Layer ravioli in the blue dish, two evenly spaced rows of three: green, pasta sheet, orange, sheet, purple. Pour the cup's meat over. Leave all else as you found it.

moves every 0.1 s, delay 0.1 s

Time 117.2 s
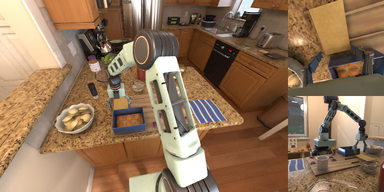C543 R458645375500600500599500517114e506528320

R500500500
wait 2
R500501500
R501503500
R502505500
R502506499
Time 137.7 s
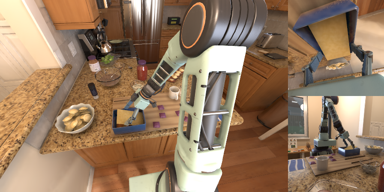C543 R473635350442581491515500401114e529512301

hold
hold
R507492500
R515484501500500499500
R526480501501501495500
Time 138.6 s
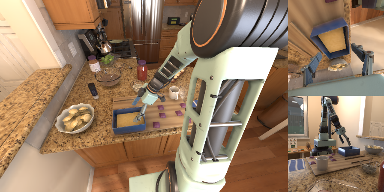C543 R488626350452587494513500401114e529507290

R538504495502502482460
R539506495502502482460
R538511494501502482460
R535519496501502483460
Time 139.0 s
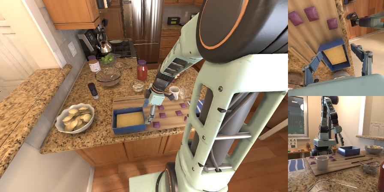C543 R503627348472596497509500400111e527505282

R531526496501502485462
R523528497501501489500
R515526497501501492500
R508520498
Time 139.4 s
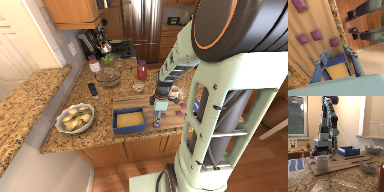C543 R517636346494600499506500400059e526505285

R503513499500500498500
R501507500
hold
hold
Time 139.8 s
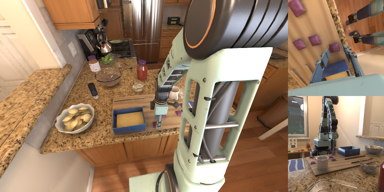C543 R520644345500600500506500400056e526507290

hold
R499505502
R498511504
R498513504
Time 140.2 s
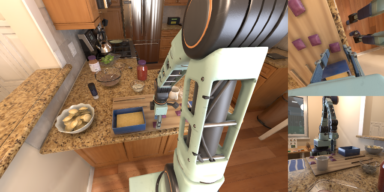C543 R520645346500600500506500400056e525507291

R499511503
R500509501e503504508
R500508501
R500506500
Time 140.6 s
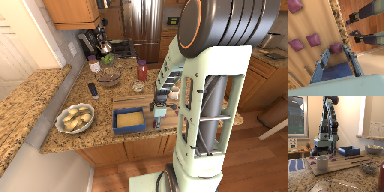C543 R519650347500600500506500400056e525509296

R500504500
hold
R500501500
hold
R500501500500500500484
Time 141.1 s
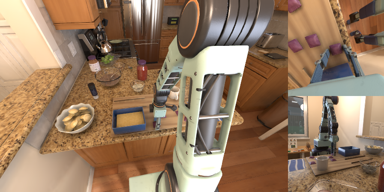C543 R519651347500600500506500400056e526510298

hold
hold
hold
R500501499
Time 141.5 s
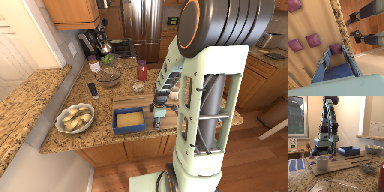C543 R519651347500600501506501400043e526510297

hold
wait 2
R499488499
R497474500
R490461501501499500500
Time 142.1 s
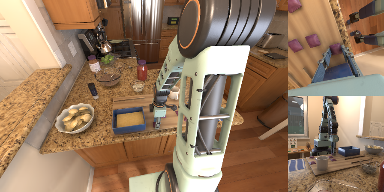C543 R519650347500600500506500400042e526509295

R480456501502499500500
R467458501504498501500
R457467502505498501500
R450480502505498501500
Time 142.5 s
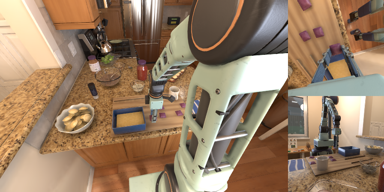C543 R511632347500600504507504400042e525504281

R446490503506497501500
R443494503506497501500
R443496502506497501500
R444497502507497501500
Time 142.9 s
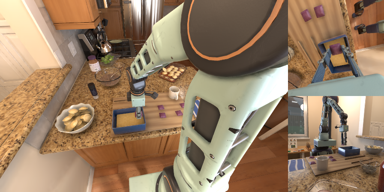C543 R488625349499599513511513401042e521504278

R448497502506498501500
R456501503505498501500
R467507504504498501500
R481511504
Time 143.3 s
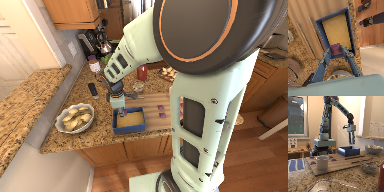C543 R466625350498598522515522403042e515506282

R491512503501500501500
R498508502501500501500
hold
hold
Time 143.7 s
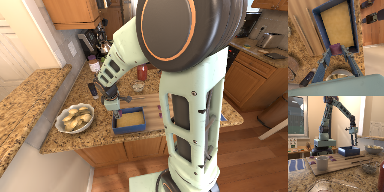C543 R461629351497597524515524404042e511507286

hold
hold
R500508502
R499515504500501500500
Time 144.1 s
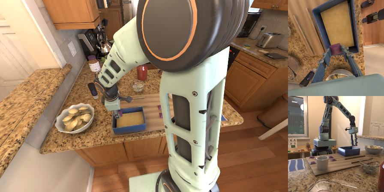C543 R460629351496597524515524404042e511507286

R499518505
R499516505
R500513503
R500510503e498504509
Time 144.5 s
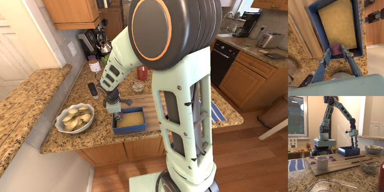C543 R460637353497597524514524404042e508509291

R500508502
R500506502500500500505
hold
hold
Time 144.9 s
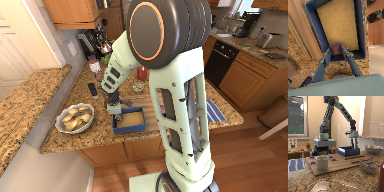C543 R460640354497597524514524404044e507511294

hold
hold
hold
R500490497
R502478494
